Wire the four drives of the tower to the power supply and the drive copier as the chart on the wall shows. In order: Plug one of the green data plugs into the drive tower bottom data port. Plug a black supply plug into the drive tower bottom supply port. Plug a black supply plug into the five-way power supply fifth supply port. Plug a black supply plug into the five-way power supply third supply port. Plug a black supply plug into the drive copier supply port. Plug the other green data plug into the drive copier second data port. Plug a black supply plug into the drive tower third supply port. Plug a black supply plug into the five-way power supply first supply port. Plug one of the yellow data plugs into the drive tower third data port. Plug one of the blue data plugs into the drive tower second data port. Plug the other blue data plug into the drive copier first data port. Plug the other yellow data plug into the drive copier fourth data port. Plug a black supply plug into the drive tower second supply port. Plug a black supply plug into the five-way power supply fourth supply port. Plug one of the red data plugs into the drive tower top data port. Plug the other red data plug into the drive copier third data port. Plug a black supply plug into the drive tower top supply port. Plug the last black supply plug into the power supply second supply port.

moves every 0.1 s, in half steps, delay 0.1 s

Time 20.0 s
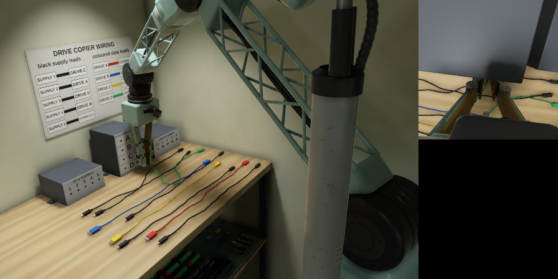C522 R433644556495600503557500582016e500495477

R486498507
R485498510
R488500508
R488500508
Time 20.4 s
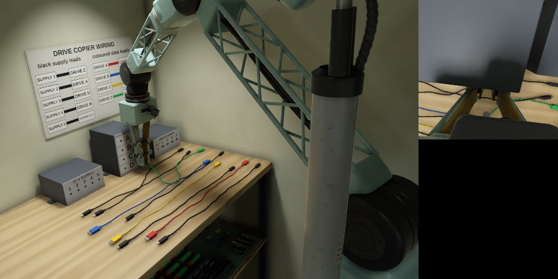C522 R430644558495600503557500582016e498496478

R487500509
R485500510504500503500
R483500511
R488500508
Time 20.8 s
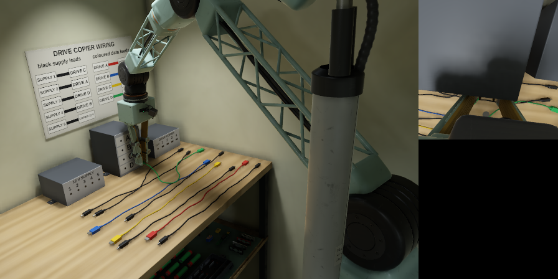C522 R429644559496600503557500582016e497498479

hold
hold
R496500504502500504500
R502500499
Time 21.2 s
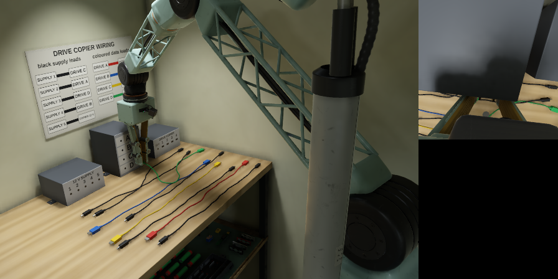C522 R429644559496600503557500582016e497498479

hold
hold
R501498497
hold
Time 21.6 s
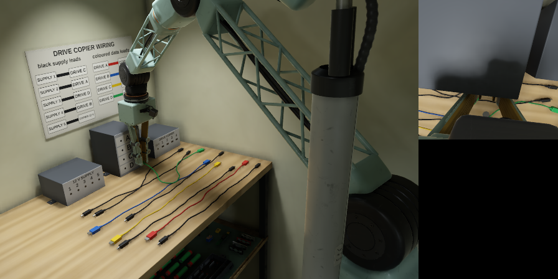C522 R429644559495600503557500582016e498497478

hold
R498498501
R496496502499500498510
R496486502500500500505
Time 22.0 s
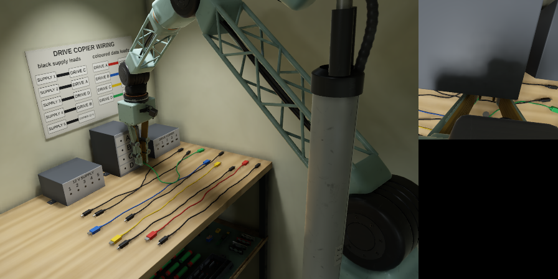C522 R429644559495600503557500582016e498498478

R503472501501502502524
R524468499501510502500
R543470501501524502500
R564474506501540502500
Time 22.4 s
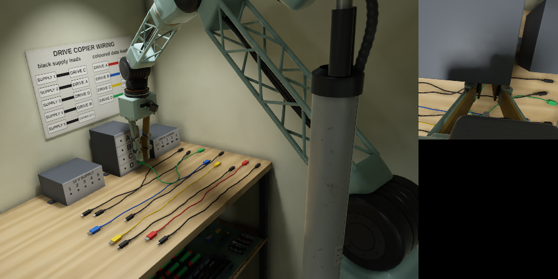C522 R432638559495600504562500578025e499495477

R578478512500552500500
R571486529499558498500
R554492545499562498500
R539498559498564496500
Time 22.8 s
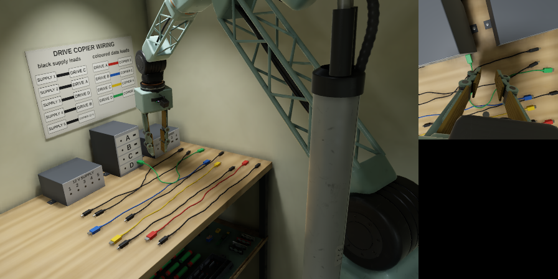C522 R446634563496600506588501548040e508488476

R531498563498562496500
R527502567501562497500
R529502566502562499500
R527502567502562499500
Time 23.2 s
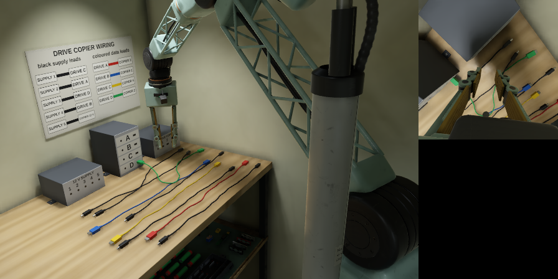C522 R453634577500600506600500501040e511493484

R527506567502562499500
R528514564502556499500
R530522563504546498500
R522524549504532498500
